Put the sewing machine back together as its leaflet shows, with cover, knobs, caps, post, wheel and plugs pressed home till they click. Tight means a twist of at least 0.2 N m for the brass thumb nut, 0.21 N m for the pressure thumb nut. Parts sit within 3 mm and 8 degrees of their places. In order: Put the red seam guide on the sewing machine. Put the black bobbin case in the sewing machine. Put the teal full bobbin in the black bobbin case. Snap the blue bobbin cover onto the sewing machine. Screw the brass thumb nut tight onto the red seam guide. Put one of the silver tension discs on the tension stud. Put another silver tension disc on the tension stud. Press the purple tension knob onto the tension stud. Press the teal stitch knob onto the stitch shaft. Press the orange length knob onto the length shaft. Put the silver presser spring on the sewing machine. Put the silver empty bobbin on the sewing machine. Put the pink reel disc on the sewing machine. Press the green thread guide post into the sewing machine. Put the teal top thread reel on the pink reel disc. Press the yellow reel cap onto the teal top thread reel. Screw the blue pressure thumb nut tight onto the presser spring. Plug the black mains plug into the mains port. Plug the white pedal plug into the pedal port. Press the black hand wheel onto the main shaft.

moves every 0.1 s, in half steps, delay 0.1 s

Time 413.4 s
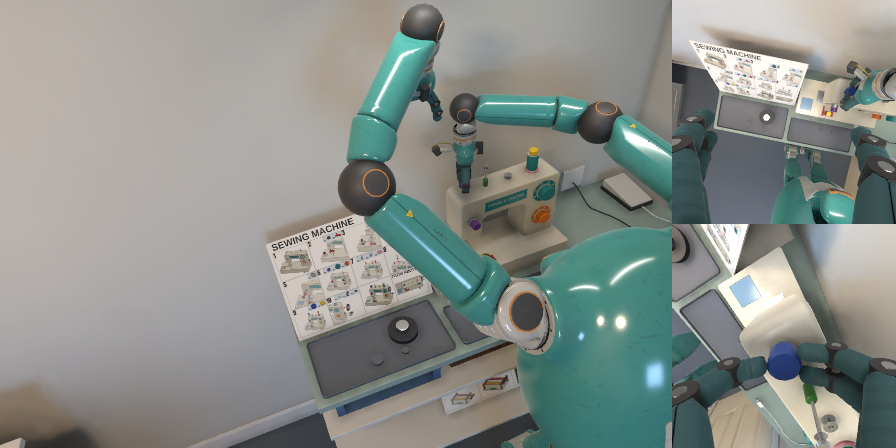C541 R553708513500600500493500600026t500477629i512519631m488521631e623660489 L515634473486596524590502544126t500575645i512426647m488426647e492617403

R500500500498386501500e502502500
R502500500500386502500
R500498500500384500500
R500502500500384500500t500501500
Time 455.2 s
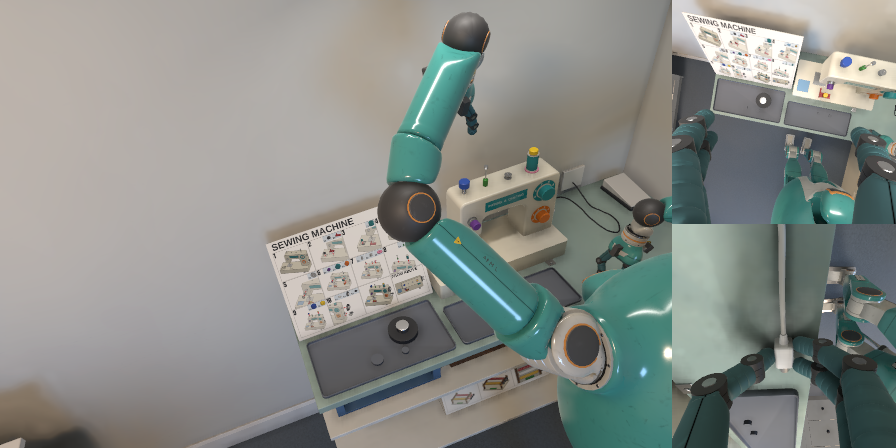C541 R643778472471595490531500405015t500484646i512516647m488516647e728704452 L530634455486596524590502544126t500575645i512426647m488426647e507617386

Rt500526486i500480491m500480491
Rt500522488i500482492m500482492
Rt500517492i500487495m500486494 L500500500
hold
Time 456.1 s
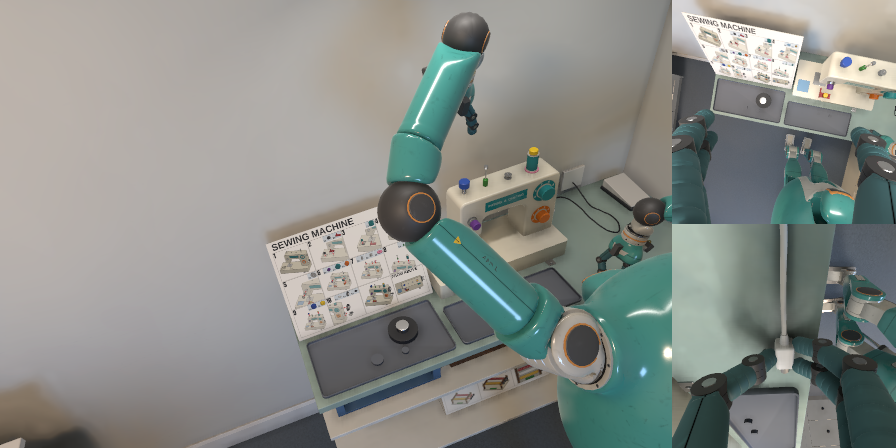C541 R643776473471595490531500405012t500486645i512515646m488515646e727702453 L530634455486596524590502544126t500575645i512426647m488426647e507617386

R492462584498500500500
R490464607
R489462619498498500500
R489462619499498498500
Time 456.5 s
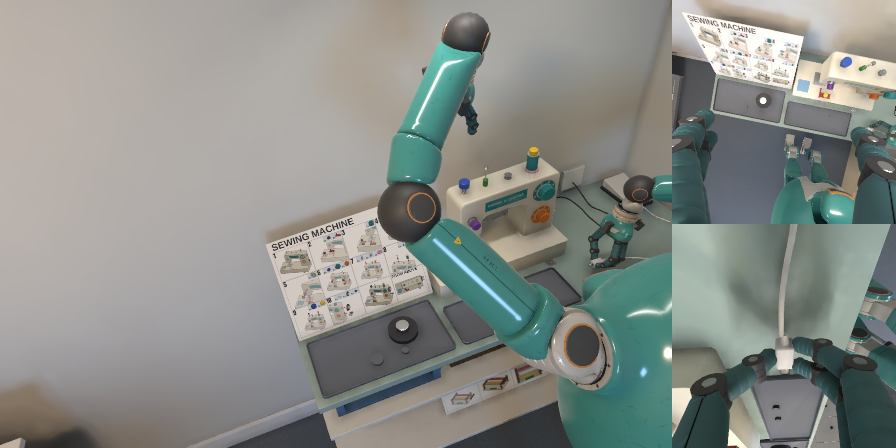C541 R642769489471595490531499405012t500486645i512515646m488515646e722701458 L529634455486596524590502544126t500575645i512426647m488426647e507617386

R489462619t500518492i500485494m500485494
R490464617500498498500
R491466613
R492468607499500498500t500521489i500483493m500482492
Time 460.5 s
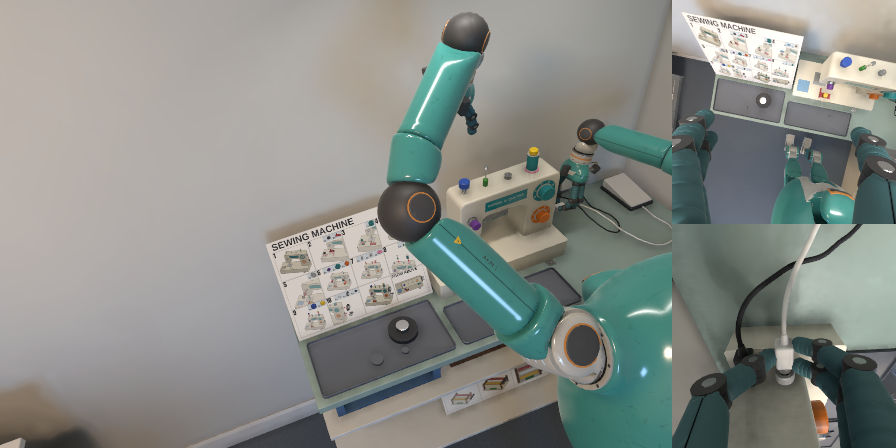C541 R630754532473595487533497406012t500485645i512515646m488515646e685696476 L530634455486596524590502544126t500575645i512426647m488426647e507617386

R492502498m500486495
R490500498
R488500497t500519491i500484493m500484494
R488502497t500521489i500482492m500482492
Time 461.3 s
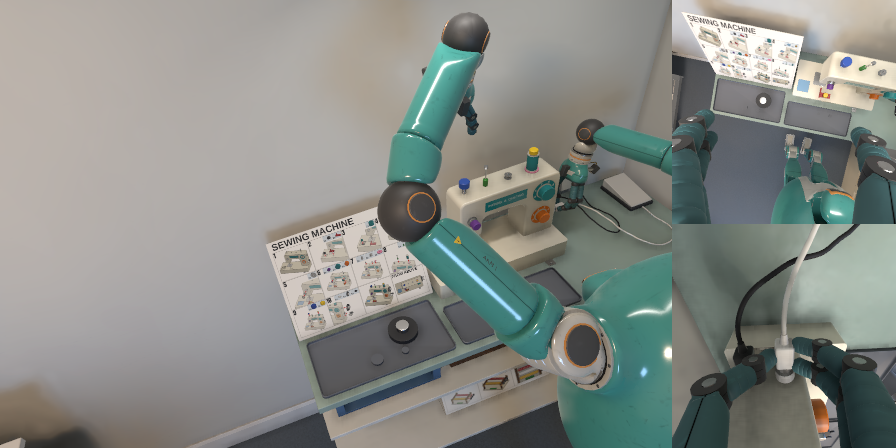C541 R629754532473596488533497406012t500486645i512515646m488515646e685696476 L530634455486596524590502544126t500575645i512426647m488426647e507617386

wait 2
Rt500524488m500479491
R494502499t500531481i500474487m500473487
R490502498t500532480i500473486m500473486
R486502497m500472486
R484502496
R483502494
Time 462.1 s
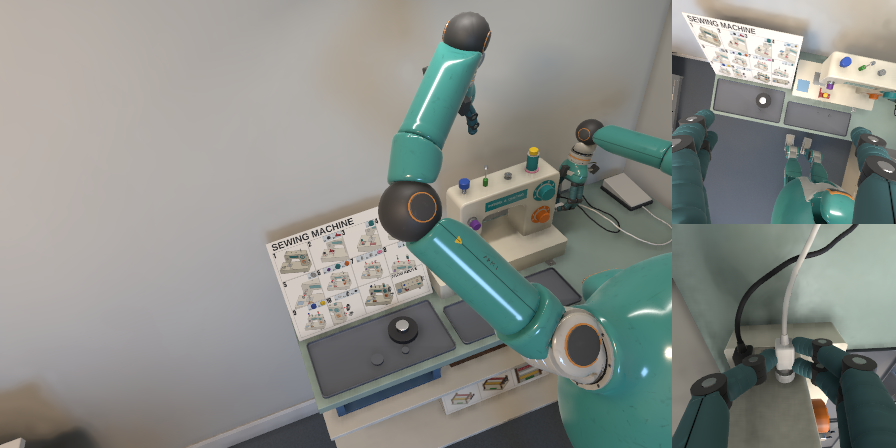C541 R629754532473596488532497405011t500487644i512515646m488515646e684696477 L530634455486596524590502544126t500575645i512426647m488426647e507617386

R481502493
R479504493
R475504492
R471504491
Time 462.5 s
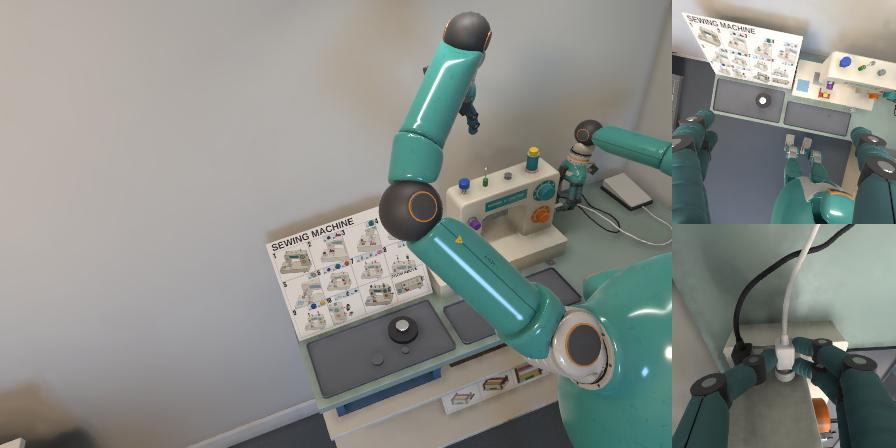C541 R628754532474596488532497405011t500487644i512515646m488515646e684696477 L530634455486596524590502544126t500575645i512426647m488426647e507617386

R469504490t500532480i500473487m500473487
R469504490
R466506489499498504500
R462506487
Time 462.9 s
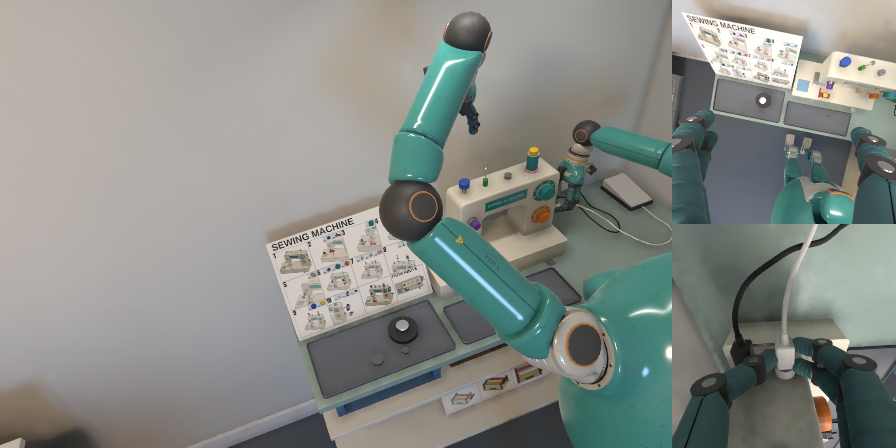C541 R627754532474596488532497405011t500487644i512515646m488515646e683696477 L530634455486596524590502544126t500575645i512426647m488426647e507617386

R458506486
R496500499500498502500
hold
hold
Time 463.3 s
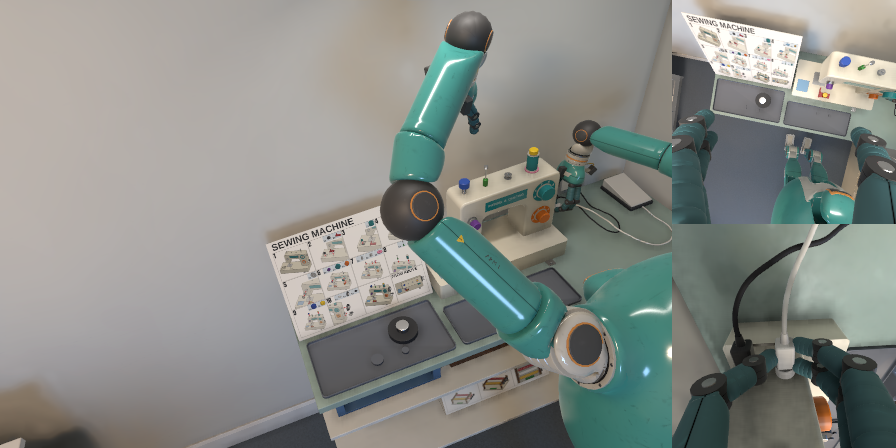C541 R627754532474596488532497405011t500487644i512515646m488515646e684696477 L530634455486596524590502544126t500575645i512426647m488426647e507617386

hold
hold
hold
R498502500500500502500
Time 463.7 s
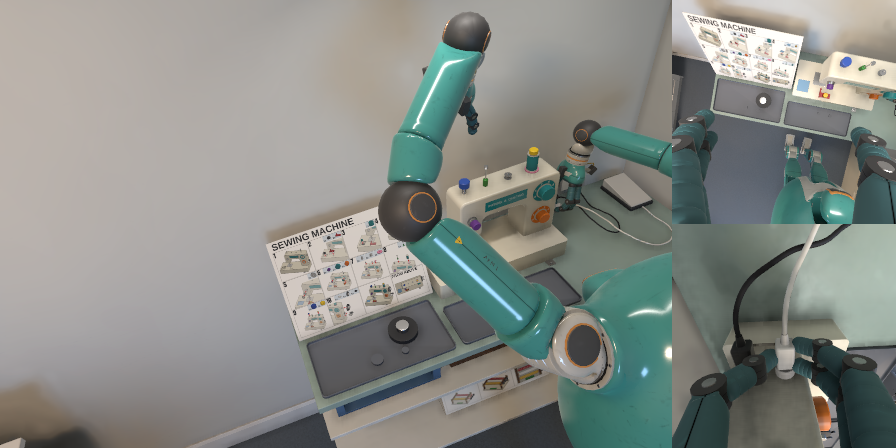C541 R627754532474596488533497406011t500487644i512515646m488515646e684696477 L530634455486596524590502544126t500575645i512426647m488426647e507617385

R506502501
hold
Rt500530482i500475488m500474488
Rt500527484i500477489m500477489
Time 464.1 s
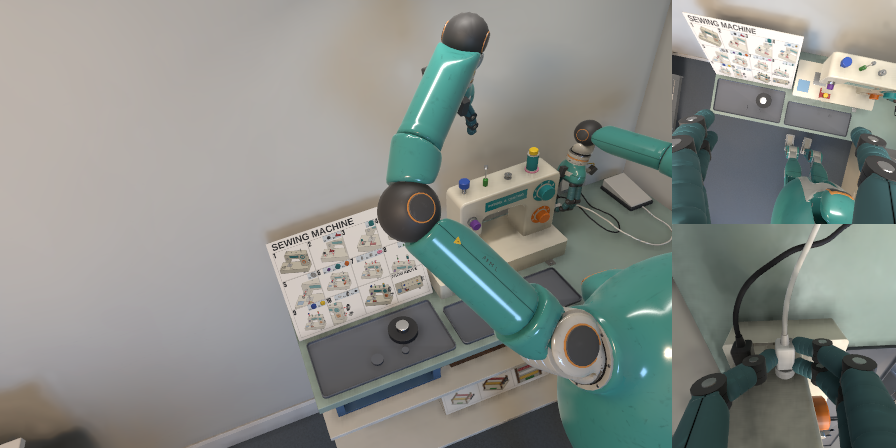C541 R627754532473595487533497406011t500487644i512515646m488515646e684696476 L529634455486596524590502544126t500575645i512426647m488426647e507617385

Rt500525487i500480491m500479491
Rt500520490i500483493m500483493
Rt500507497i500494498m500494498
Rt500499500i500501500m500501500
Rt500498500i500502500m500502500
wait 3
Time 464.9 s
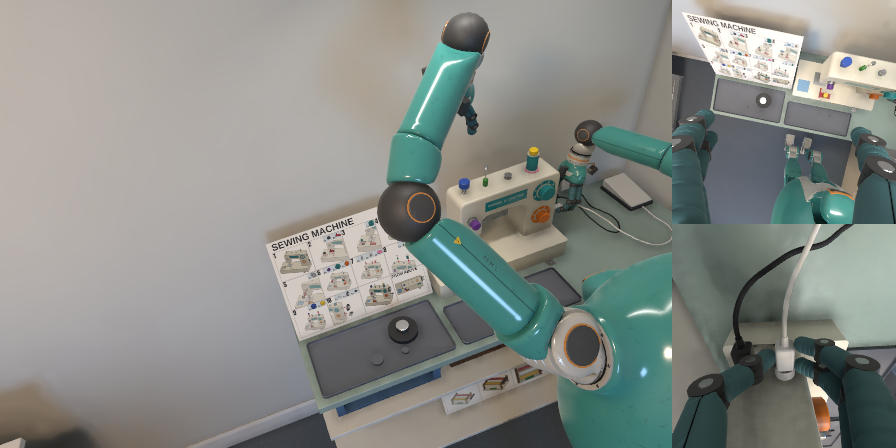C541 R628754532473595488533497406016t500484644i512518646m488517646e684696476 L529634455486596524590502544126t500575645i512426647m488426647e507617386

R503492503
R507478504
R510460500t500501499
R515450491t500496500i500504500m500504500
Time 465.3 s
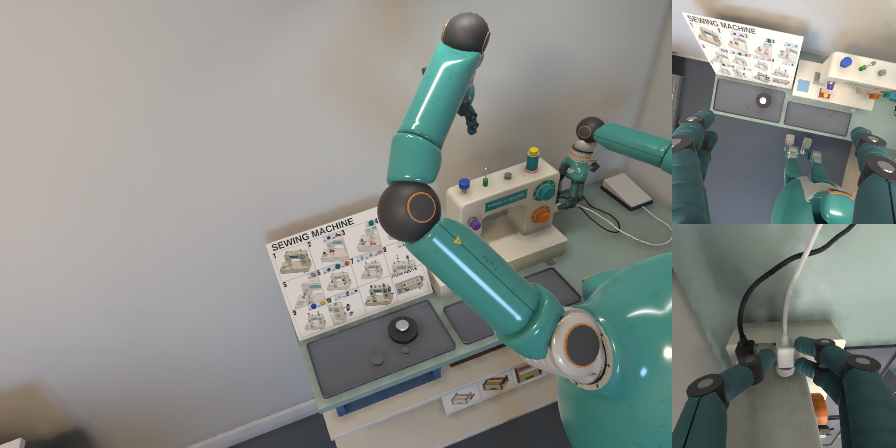C541 R629751532473595488533497405017t500484644i512518646m488517646e685695477 L530634455486596524590502544126t500575645i512426647m488426647e507617386

R524452463t500486501i500513500m500513500
R528460429t500486501
R525470405t500490501m500509500
R515480399t500495500e582490467
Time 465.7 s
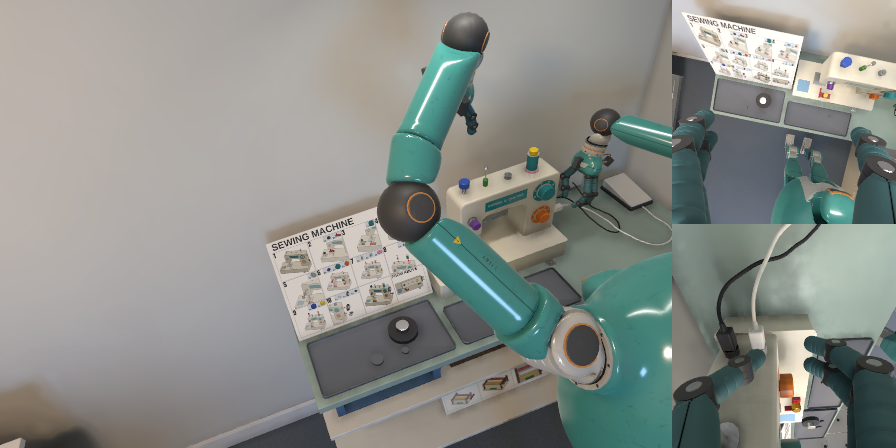C541 R634741521473596488532497405040t500472645i512529646m488528646e697692474 L529634455486596524590502544126t500575645i512426647m488426647e507617386

R481498403e549496477
R448518409
R426532416498498501500
R417536420
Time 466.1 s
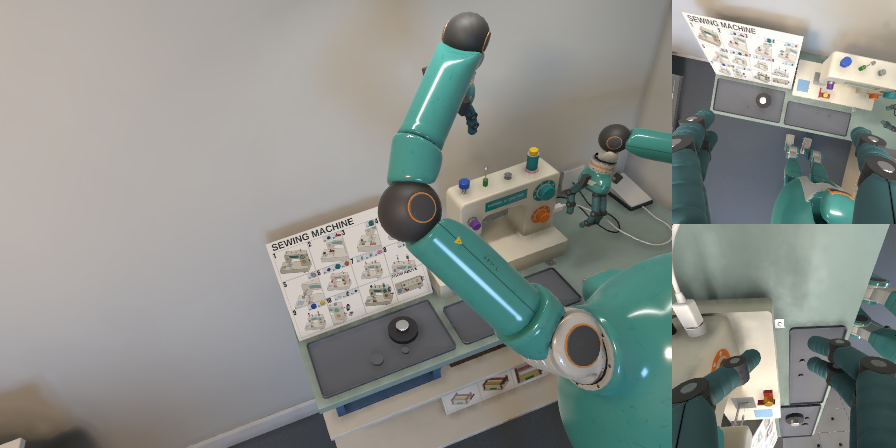C541 R628742501473596488533497406045t500468645i512531646m488531646e708692469 L529634455486596524590502544126t500575645i512426647m488426647e507617385

R411536416500500502500
R411536416
R413536419
R420534425
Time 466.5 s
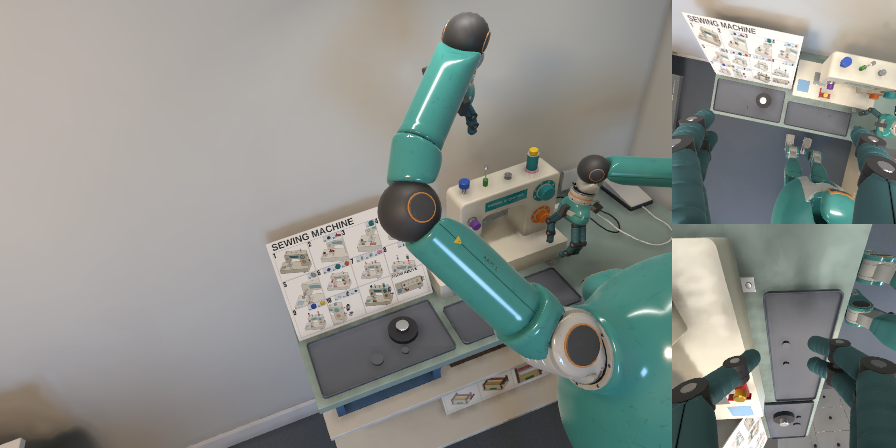C541 R607751481473595488533497406045t500468645i512531646m488531646e695702472 L530634455486596524590502544126t500575645i512426647m488426647e507617386

R438526442
R460516461
R480508481
hold
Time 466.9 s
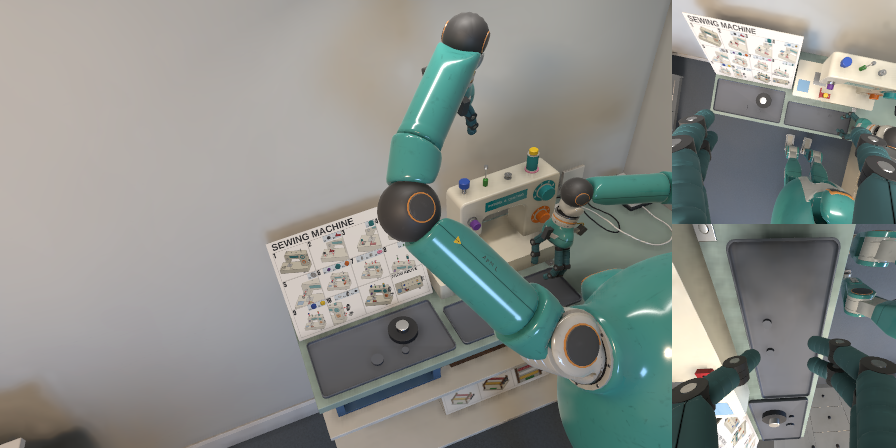C541 R597755472473595488533497406045t500468645i512531646m488531646e688706473 L529634455486596524590502544126t500575645i512426647m488426647e507617386

hold
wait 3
R502500500
hold
hold
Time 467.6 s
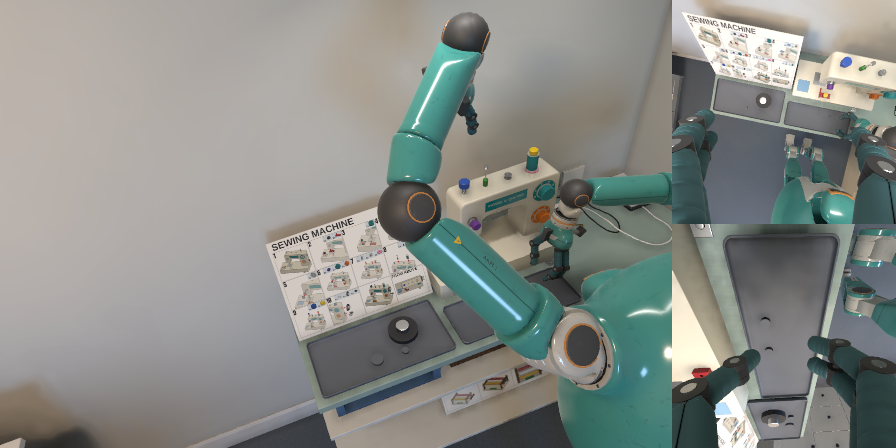C541 R597755472473595488533497406045t500468645i512531646m488531646e687706473 L529634455486596524590502544126t500575645i512426647m488426647e507617386

hold
B500501499
B501505499
B502510500
B504516501
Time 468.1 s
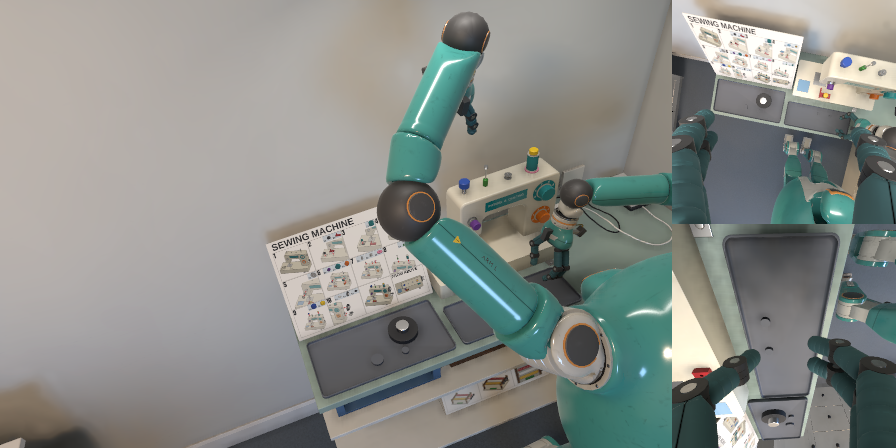C541 R596755472472595488533497406045t500468645i512531646m488531646e686706473 L528634455486596524590502544126t500575645i512426647m488426647e505617385

B505522500
B506526500
B506530500
B507533501
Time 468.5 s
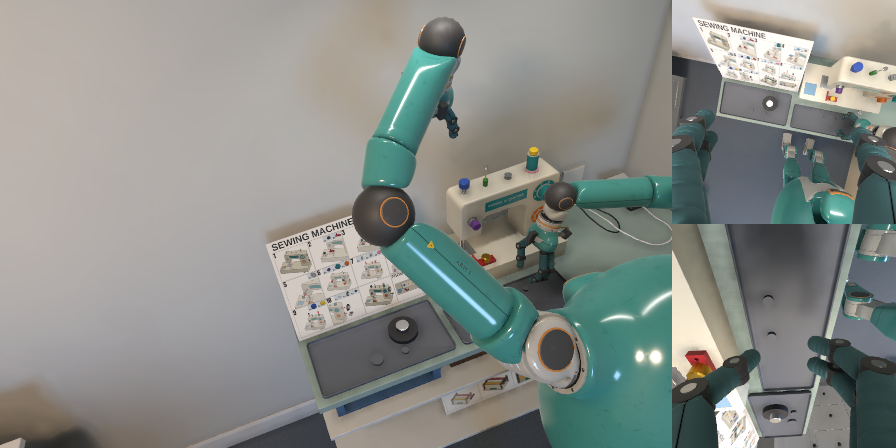C541 R585755471473595488533497406045t500468645i512531646m488531646e674706472 L517634454486596524590502544126t500575645i512426647m488426647e494617384

B507534500
B508535500
B508536500
B508536501
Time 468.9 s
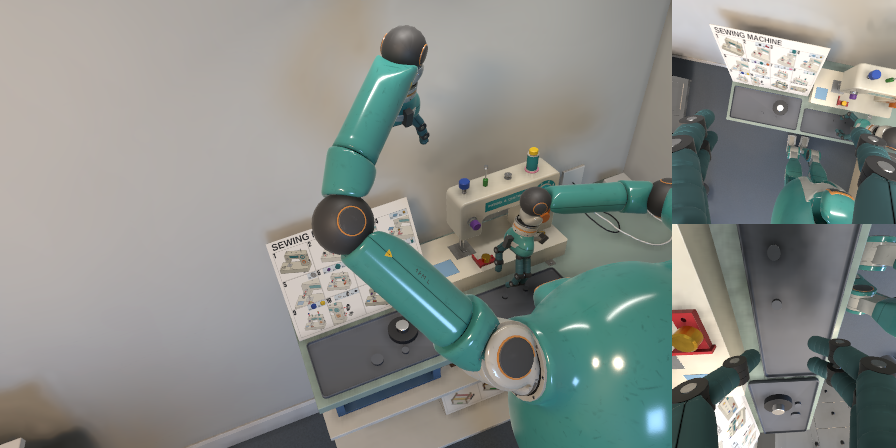C541 R571755469473595488533497406045t500468645i512531646m488531646e663706471 L503634452486596524590502544126t500575645i512426647m488426647e482617383

B507534500
B506532500
B506529500
B505524500
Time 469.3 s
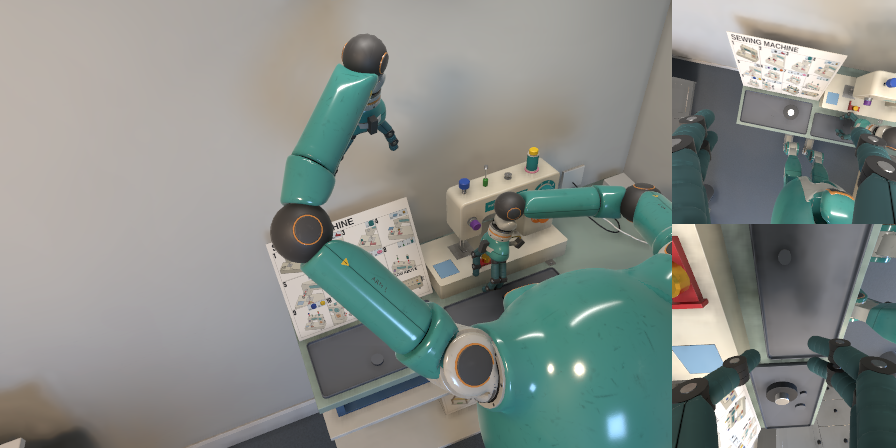C541 R554755467473595488533497406045t500468645i512531646m488531646e644706469 L486634450486596524590502544126t500575645i512426647m488426647e464617381

B504520500
B503515500
B503510500
hold
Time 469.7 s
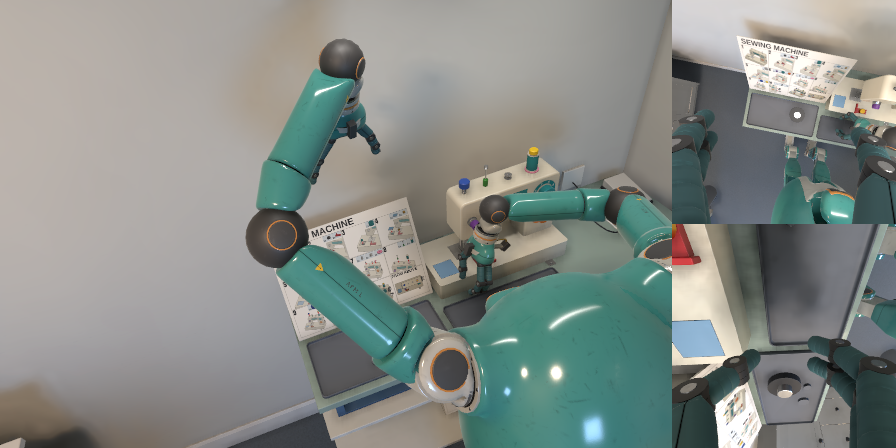C541 R547755467473595488533497406045t500468645i512531646m488531646e637706468 L479634450486596524590502544126t500575645i512426647m488426647e457617381

hold
hold
hold
hold
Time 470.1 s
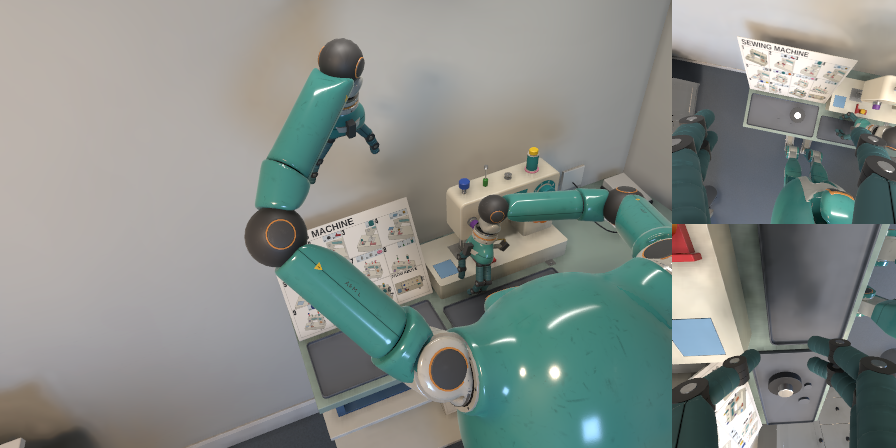C541 R547755467473595488533497406045t500468645i512531646m488531646e637706468 L479634450486596524590502544126t500575645i512426647m488426647e457617381

hold
hold
hold
hold
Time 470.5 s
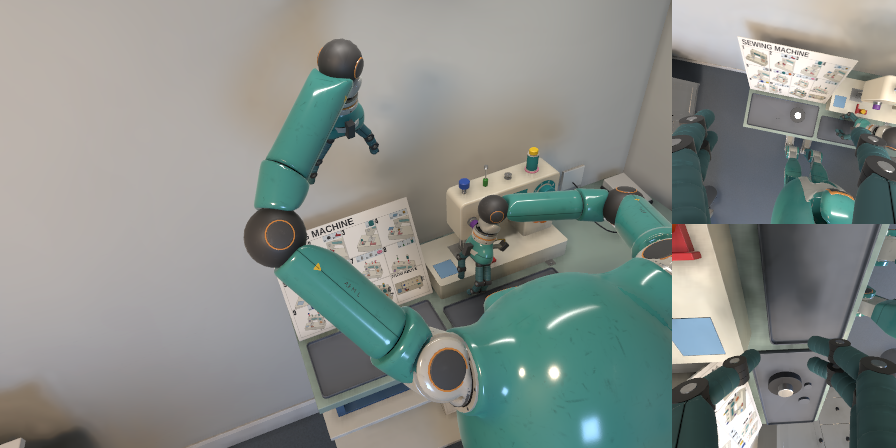C541 R547755467473595488533497406045t500468645i512531646m488531646e637706468 L479634450486596524590502544126t500575645i512426647m488426647e457617381

hold
R479502493501504496500
R452506484502510492500
R422510475501516486500
R399512465503522480500
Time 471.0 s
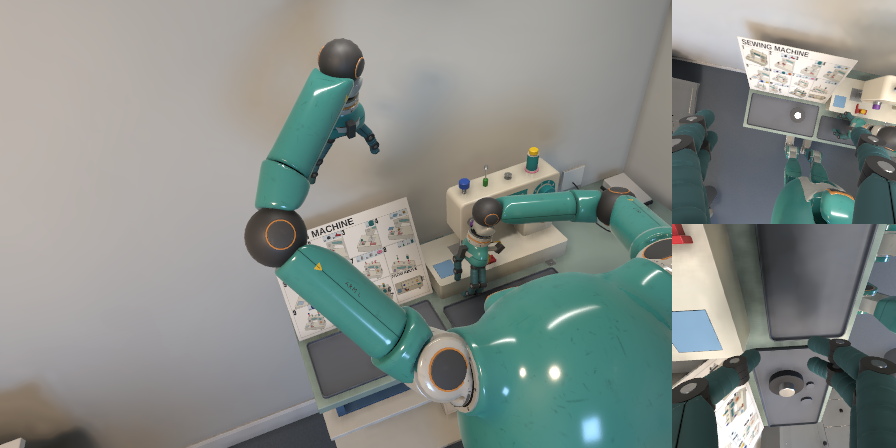C541 R540756465476596489528496404045t500468645i512531646m488531646e625707469 L479634450486596524590502544126t500575645i512426647m488426647e457617381

R384514459505526479500
R381516458507526479500
R384516461507526479500
R392514463507524481500
